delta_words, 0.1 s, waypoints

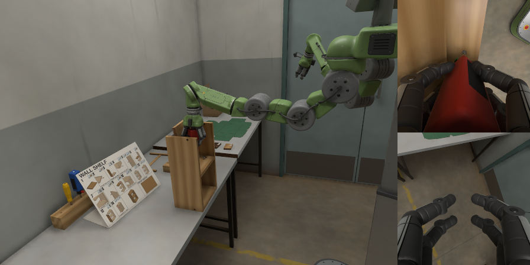R 646 339 1815, -8 87 49, 65 -33 69, 21, tips 19 -19 147, 18 19 147, -18 19 147, -18 -18 147. L -67 514 1204, -8 99 -7, 94 5 -33, 21, tips 20 17 144, 18 -20 145, -18 -16 144, -18 15 144. Base. Camera 862, -3 35 94, 100 8 0

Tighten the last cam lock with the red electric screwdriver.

R right 0 tipaway 0t500500500i500500500m500501500r500500500 L up 4 tipaway 0 close 14t498467481i499549464m499544467r499457469 B500500500
